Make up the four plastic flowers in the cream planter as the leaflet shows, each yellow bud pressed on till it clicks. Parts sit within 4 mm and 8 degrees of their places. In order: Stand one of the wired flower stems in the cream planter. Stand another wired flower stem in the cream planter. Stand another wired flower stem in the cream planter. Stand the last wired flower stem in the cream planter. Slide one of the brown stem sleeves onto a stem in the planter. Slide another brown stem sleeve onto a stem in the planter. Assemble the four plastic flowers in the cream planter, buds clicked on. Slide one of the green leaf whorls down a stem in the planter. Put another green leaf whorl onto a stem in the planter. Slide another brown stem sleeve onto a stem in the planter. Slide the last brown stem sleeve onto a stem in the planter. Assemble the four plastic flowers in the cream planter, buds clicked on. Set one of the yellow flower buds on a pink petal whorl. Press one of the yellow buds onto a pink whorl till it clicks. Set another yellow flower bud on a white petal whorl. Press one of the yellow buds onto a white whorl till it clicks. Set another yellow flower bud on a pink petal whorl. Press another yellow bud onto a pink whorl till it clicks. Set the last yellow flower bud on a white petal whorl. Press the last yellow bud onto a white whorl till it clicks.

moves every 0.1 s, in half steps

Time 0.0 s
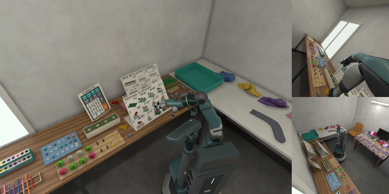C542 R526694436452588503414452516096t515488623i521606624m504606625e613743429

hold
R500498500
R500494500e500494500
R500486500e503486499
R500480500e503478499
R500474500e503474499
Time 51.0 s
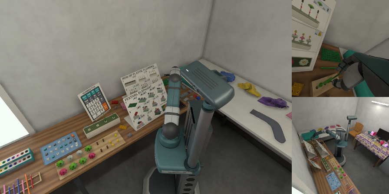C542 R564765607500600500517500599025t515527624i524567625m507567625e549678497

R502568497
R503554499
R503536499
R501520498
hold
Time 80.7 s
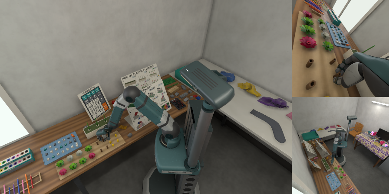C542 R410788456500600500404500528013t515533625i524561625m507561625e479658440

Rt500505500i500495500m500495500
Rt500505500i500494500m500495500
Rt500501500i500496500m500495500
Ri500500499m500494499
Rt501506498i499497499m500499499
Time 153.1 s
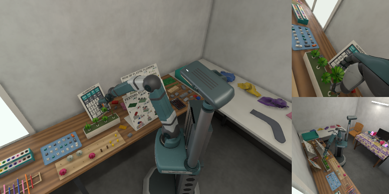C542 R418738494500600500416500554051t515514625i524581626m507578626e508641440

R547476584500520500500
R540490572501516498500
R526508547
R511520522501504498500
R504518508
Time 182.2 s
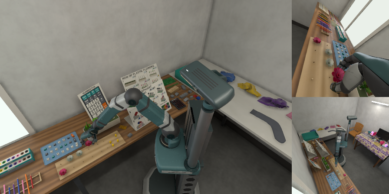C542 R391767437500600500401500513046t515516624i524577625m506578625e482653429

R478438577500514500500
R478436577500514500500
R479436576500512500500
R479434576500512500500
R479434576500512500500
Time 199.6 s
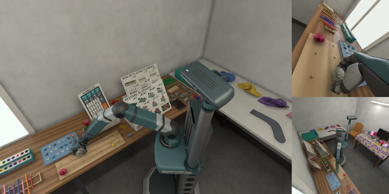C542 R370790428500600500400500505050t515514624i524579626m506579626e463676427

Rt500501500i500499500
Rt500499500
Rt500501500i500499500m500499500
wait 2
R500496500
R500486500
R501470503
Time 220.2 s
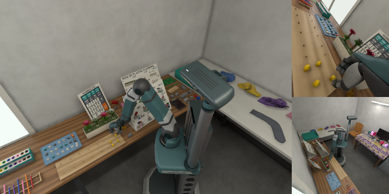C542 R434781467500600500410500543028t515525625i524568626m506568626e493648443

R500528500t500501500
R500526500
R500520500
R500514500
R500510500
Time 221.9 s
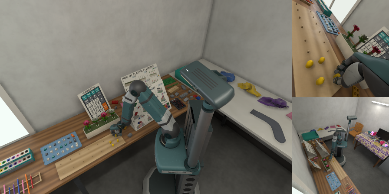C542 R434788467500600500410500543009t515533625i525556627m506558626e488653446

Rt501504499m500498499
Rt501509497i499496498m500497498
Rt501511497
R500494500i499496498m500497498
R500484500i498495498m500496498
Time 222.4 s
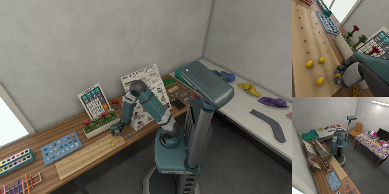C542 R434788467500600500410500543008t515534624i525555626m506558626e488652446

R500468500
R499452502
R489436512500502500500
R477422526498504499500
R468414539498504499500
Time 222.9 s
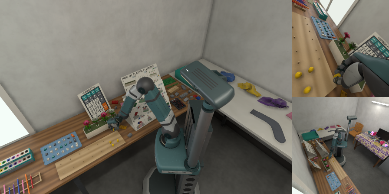C542 R430771471500600500411500545008t515534624i524555626m507558625e499645441

R464412545500506500500
R461414549500506500500
R456416552500506500500
R453422560500506500500
R450430565502506501500
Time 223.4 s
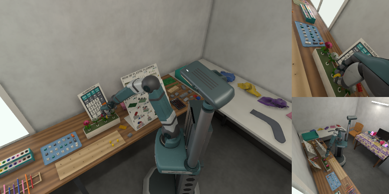C542 R419748486500600500413500550008t515534624i524555626m507558625e506641440

R451442563502506501500
R456456560500506500500
R466478545
R481504524
R494516508
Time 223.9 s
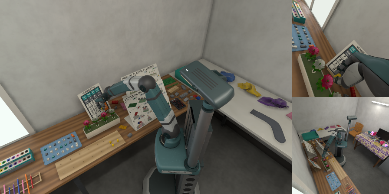C542 R410742497501600500415501553007t515534624i524554625m507558625e501644445

R499512504i500497499
R501506503
hold
hold
R500500500
hold
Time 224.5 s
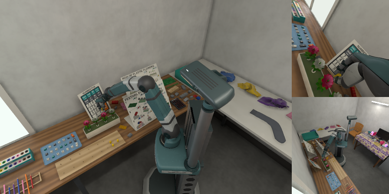C542 R410743498500600500415500553007t515534624i524553625m507559626e500645445

hold
R502512494t500505499i499499500
R502524490
R502532494
R501534498
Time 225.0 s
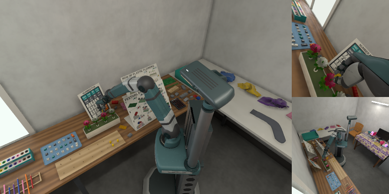C542 R410747496500600500415500553007t515534624i524554626m507559626e499646446

R500528500
R500520500
R500514500
R500512500
R500508500
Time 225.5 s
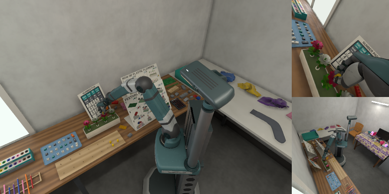C542 R410753496500600500415500552007t515534624i524554626m507559625e497648447

hold
hold
hold
Rt500505499m500497499
Rt500502500i500499500m500499500
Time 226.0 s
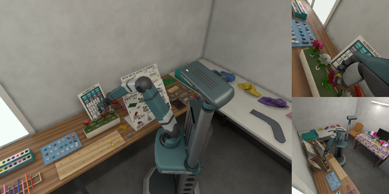C542 R410753496500600500415500552007t515534624i524554626m507559626e496648447

Rt500499500i500501500m500501500
Rt500497500i500503500m500503500
Rt500495500i500505500m500504500
hold
Rt500499500i500507500
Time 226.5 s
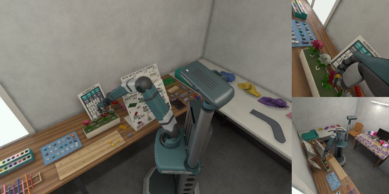C542 R410753496500600500415500552017t515529625i524559626m507563626e496648447

Rt500501500i500505500
hold
hold
hold
hold
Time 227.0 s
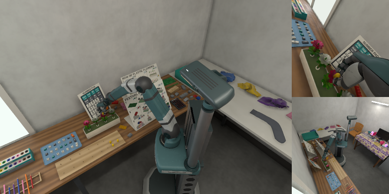C542 R410753496500600500415500552018t515530625i524563626m507563626e496648447

Rt500506500i500494500m500493500
hold
Rt500506499i500493499m500493499
Rt500501500i500493500m500498499
Rt500503499i499498499m500497498
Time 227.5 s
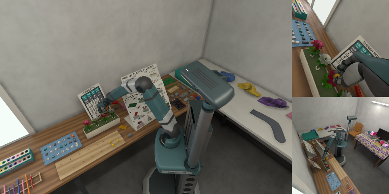C542 R410753496500600500415500552009t515533625i525557626m507558626e496648447

Rt500509498i499497499m499495498
Rt501515495i498496497m499493497
Rt501514496i499496498
Rt501512496
Ri499495498
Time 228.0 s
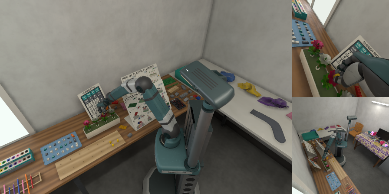C542 R410753496500600500415500552007t516535625i524557625m506557626e496648447

hold
R502500501
R503502502
R502504504
R502508504502500501500
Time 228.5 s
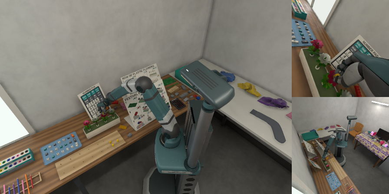C542 R410753497500600500415500553007t516535624i524556625m506557626e497648448

R503516502501500503500t500512496
R503522499501502503500t500513496i499494498m500493497
R503526499t500515495m500492497
R503530499t501515495i498493498
R503530499
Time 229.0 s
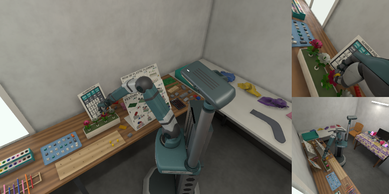C542 R410754497497600502415496553006t516535624i524556625m506557625e496648448

hold
R502530497
hold
hold
hold
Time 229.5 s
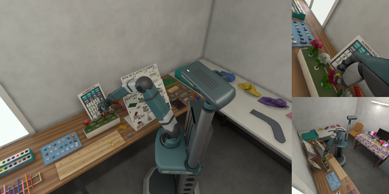C542 R410754497497600502415496553006t516535624i524556625m506557625e496648448

R501536498
R504540498
hold
hold
R502540497
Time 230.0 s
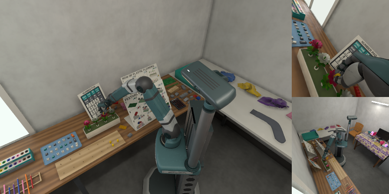C542 R410754497496600502415495553006t516535624i524556625m506557625e496648448

hold
hold
hold
R502526497
R501512498
R500504500498500496500
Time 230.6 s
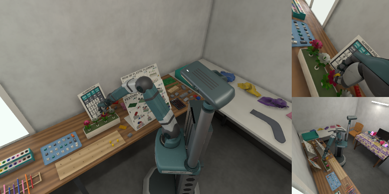C542 R410754497498600501415497553007t516535624i524556625m506557626e497648448

R500498500498500496500
R500494500498500496500
R498494499m499491496
R498496499t500511497i499495498m500493497
R500498500
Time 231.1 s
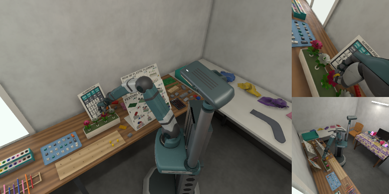C542 R410753497500600500415500553007t516535624i524556625m506557626e497647447

hold
hold
Rt500509498i499497499m499495498
Rt500503499i500499499m500498499
Rt500499500i500501500m500501500
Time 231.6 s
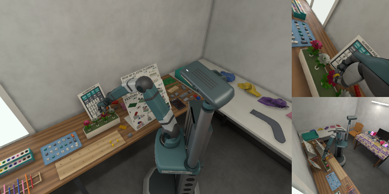C542 R411753497500600500415500553008t516534625i524557625m506557626e497647447

Rt500497500i500503500m500503500
Rt500495500i500505500m500505500
hold
Rt500499500i500503500m500504500
Rm500501499
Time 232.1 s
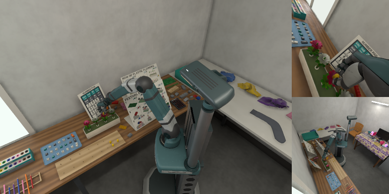C542 R411753497500600500415500553018t516529625i524562625m507563626e497647447

hold
R500502500
R501504498
hold
hold
hold
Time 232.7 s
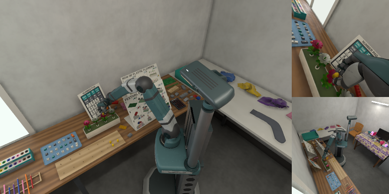C542 R411753497500600500415500553017t516530625i524562625m507563625e497647447

Rt499507499i500495500m500495500
hold
Ri500495500m500495500
Rt500499500i499500500m500495500
Rm500495500
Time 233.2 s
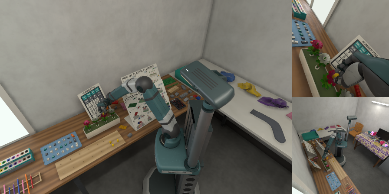C542 R411753497499600500415499553009t515534625i524559626m507557625e497647447

Rt501501500i499498500m499500500
Rt501509498i499495499m500499499
Rt501514496i499493498m500498498
Rt501510497i499495498m500497498
Rt501510497i499493498m499496498
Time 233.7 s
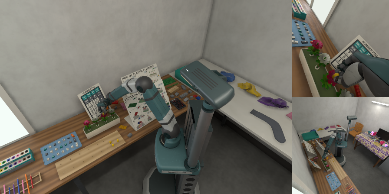C542 R411753497499600500415500553006t515536624i524559626m506556625e497647447

Rt501511497
R499502502i499492497m500495498
R499506502t502512496i498491497
R500510500502500501500
R503516499502500504500t502514495i498491497
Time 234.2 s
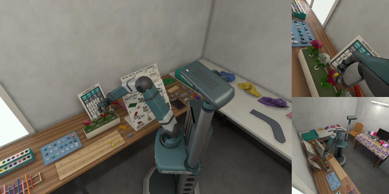C542 R410753497498600501415498553005t514536624i524558626m506555624e497647448

R504526498502500504500t502516494i498490496m500495498
R504534498502500501500i498489496
R504540498i498490496m499494497
R503540499
hold
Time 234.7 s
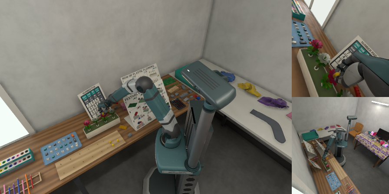C542 R410755497495600503415494553004t514538623i525559625m506554623e496648448

hold
hold
R504538498
hold
R501528498497500493500
R500512500495500489500
